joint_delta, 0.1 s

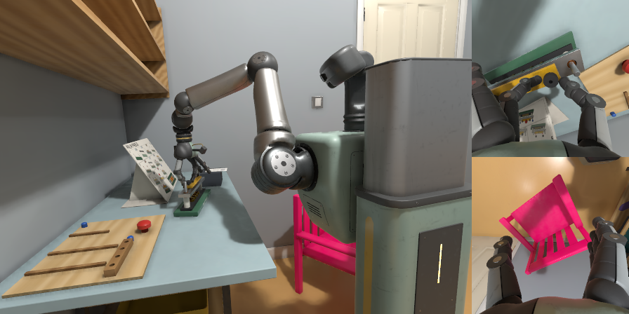R joints -18 141 18 97 -74 46 30, 485 -430 134, 0 0 -100, 0 100 0, 126, tips 0 -75 145, 23 74 147, 0 74 147, -23 74 147. L joints 152 -12 121 113 51 49 120, 418 444 122, 1 0 -100, -67 74 -1, 28, tips 0 24 145, 23 -102 129, 0 -22 147, -23 -102 129. Torso joints 445. Base. Camera -491 492 338, 95 -26 -15, -27 -96 -6

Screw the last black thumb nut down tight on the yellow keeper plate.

L498499500499500500498496t500497500i500500500m500503499r500500500
